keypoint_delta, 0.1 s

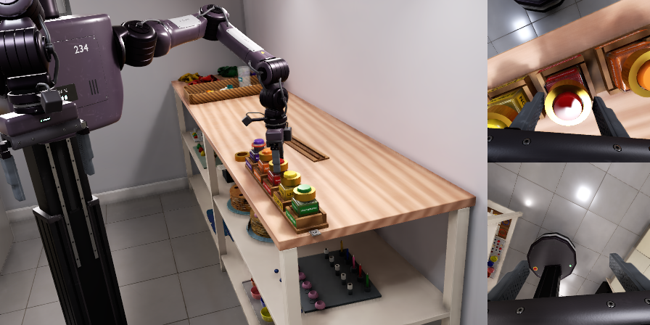R -341 279 715, 0 100 0, -70 0 -71, 110. L 55 540 1344, 0 100 0, 21 0 98, 66. Base. Camera 639, -4 36 93, 100 10 0

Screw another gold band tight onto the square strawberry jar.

R500500500 L499500499463500500541500502 B500500500
